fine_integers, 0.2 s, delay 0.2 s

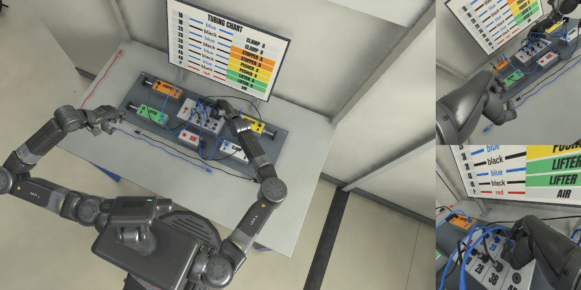R 645 86 886, -12 73 -67, 99 16 0, 1, tips 20 35 106, 19 57 107, 7 45 63, -10 43 55, -22 42 51. L 357 361 1025, -3 -18 -98, -99 17 0, 13, tips 18 -27 107, 18 -66 108, 7 -43 74, -10 -40 66, -22 -40 59. Base. Camera 79 -202 2094, 33 15 -93, 42 -91 0
64479,8631,88575,-15631,-18450,-6890,131,2006,3459,10618,1912,5705,10730,659,4476,6274,-1008,4307,5548,-2175,4227,5092,35748,36102,102513,19333,-22928,1741,1261,1757,-2711,10661,1762,-6618,10771,654,-4326,7401,-964,-3986,6618,-2167,-3955,5914,0,0,0

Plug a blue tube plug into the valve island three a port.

64469,8474,88225,-15673,-18455,-6811,0,1961,4792,9921,2142,4484,9967,656,4474,6282,-1036,4334,5575,-2129,4225,5121,35781,36114,102525,19337,-22938,1754,1252,1798,-2768,10655,1760,-6609,10774,655,-4366,7336,-966,-3978,6619,-2154,-3956,5921,-8,0,-2
